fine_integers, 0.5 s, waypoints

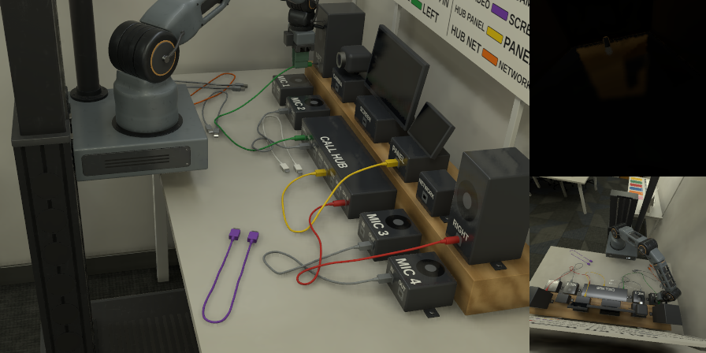R 542 383 119, 3 -1 -100, -1 -100 1, 12. Base. Camera -79 -1450 889, 24 82 -51, 97 -25 4
54157,38312,11872,31319,-165,415,1242,0,0,0

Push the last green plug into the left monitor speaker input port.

55068,38363,11718,31162,-191,2650,43,-14,0,8
